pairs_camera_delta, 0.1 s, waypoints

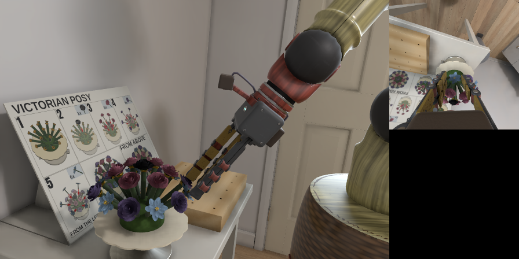R 12 93 558, -62 74 28, -5 31 -95, 41. Base. Camera 390, 7 -97 -25

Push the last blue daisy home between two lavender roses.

position x=+7 y=-5 z=-1 rotation rx=-0.2 ry=+0.2 rz=-0.2 | base forward=+0 left=+0 turn_left=+0.0
